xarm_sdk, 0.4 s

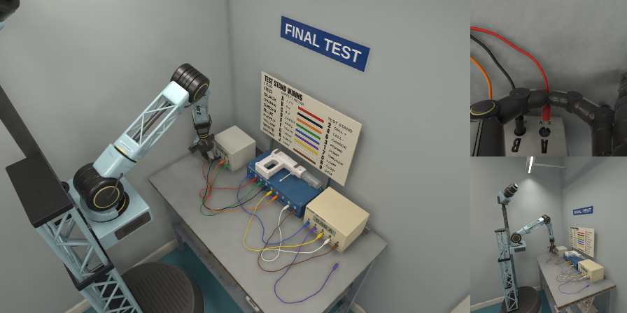R 670 240 30, 1 0 -100, 4 100 0, 0, tips 0 -13 158, 30 108 170, 0 7 161, -30 96 176. Camera -34 -911 1326, 45 56 -69, 76 -65 -4
arm.set_servo_cartesian([669.7, 240.3, 30.3, 179.9, 0.7, 177.6])
arm.set_gripper_position(0)
arm.move_thumb(0.0, -12.8, 158.3)
arm.move_index(30.3, 108.3, 170.1)
arm.move_middle(0.0, 7.4, 160.5)
arm.move_ring(-30.3, 95.7, 176.2)

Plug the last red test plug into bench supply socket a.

arm.set_servo_cartesian([671.3, 240.2, 29.9, 179.8, 0.8, 177.7])
arm.move_thumb(0.0, -5.3, 153.8)
arm.move_index(30.3, 107.9, 170.1)
arm.move_middle(0.0, -4.8, 153.1)
arm.move_ring(-30.3, 94.7, 176.2)
